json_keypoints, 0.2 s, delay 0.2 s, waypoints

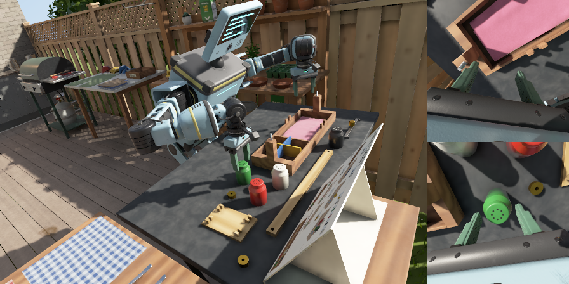R 461 -330 889, 0 0 -100, 0 -100 0, 64. L 478 209 969, 0 1 -100, -71 -70 0, 70. Base. Camera 966 -983 1425, -61 64 -47, 77 62 -17
{"right": {"points": [460.3, -329.4, 1008.7, 460.5, -287.9, 888.6, 460.6, -371.7, 888.9]}, "left": {"points": [478.3, 208.3, 1088.8, 446.0, 177.7, 968.6, 509.8, 240.8, 968.9]}, "base": [0.0, 0.0, 0.000]}

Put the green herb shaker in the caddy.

{"right": {"points": [460.6, -329.8, 1000.1, 460.1, -287.9, 880.1, 461.4, -371.6, 880.1]}, "left": {"points": [477.8, 208.7, 1088.3, 445.6, 178.3, 968.1, 509.7, 240.9, 968.5]}, "base": [-0.4, 0.2, 0.000]}
